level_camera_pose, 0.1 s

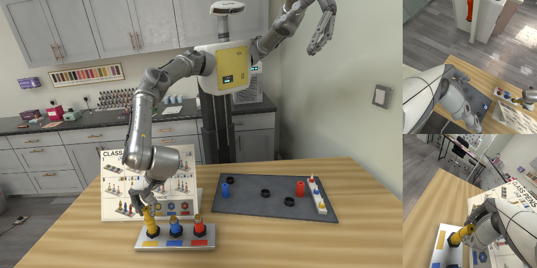R -239 477 504, 0 100 0, -89 0 46, 20, tips 15 32 134, 26 67 135, 7 68 135, -11 47 60. L 251 6 603, -67 73 12, -52 -59 62, 104, tips 9 10 133, 25 -112 135, 6 -113 135, -11 -113 131. Base. Camera 593, -5 40 91, 99 12 0
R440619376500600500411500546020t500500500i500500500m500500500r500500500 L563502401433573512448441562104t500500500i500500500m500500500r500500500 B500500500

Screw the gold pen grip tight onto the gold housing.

R440619376500600500412500548019t500499500i500501500m500501500
